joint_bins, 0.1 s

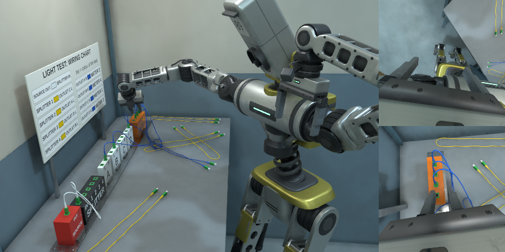R joints 26 94 -39 64 66 -88 94, 224 -762 146, -36 -42 -83, -85 52 11, 30. L joints 152 57 -82 135 -27 100 -92, 159 176 387, 8 -5 -100, -1 -100 5, 110. Torso joints 448. Base. Camera 792 742 726, -46 -80 -39, -86 51 -3

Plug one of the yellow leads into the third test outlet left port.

129 137 119 128 151 126 101 70 128 128 128 128 128 128 128 255 128 128 128 128
